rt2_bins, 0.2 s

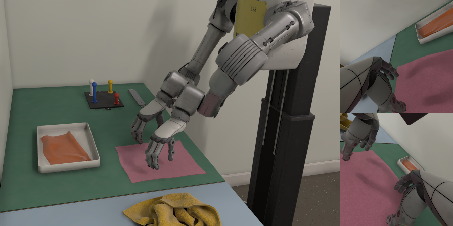R 514 49 842, 3 -2 -100, 96 28 2, 67, tips 12 9 134, 25 93 135, 6 93 135, -11 93 131. L 524 234 848, 2 5 -100, -89 -46 -4, 67, tips 12 -9 134, 25 -92 136, 7 -93 135, -11 -93 131. Base. Camera 880 1317 1477, -31 -88 -37, -95 31 5

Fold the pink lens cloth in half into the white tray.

0 128 128 128 128 128 128 90 128 128 128 128 128 128 128 128 128 128 128 128 125 128 125 127 130 131 89 128 128 128 128 128 128 128 128 128 128 128 128 128 128 128
